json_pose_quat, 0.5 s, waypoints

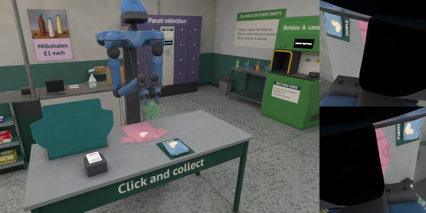R 399 -56 234, 30 2 -95, 95 -1 30, 5. L 399 52 233, 30 -3 -95, -95 0 -30, 4. Base. Camera 1963 -708 830, -84 42 -34, 45 89 -1
{"right": {"position": [0.399, -0.056, 0.234], "rotation": [0.101, 0.700, 0.697, 0.117], "gripper": 0.005}, "left": {"position": [0.399, 0.052, 0.233], "rotation": [0.099, -0.697, 0.700, -0.119], "gripper": 0.004}, "base": [0.000, 0.000, 0.000]}

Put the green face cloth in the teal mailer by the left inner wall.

{"right": {"rotation": [0.096, 0.701, 0.698, 0.112], "gripper": 0.001}, "left": {"position": [0.399, 0.052, 0.234], "rotation": [0.097, -0.697, 0.701, -0.114], "gripper": 0.001}, "base": [-0.001, -0.138, 0.003]}
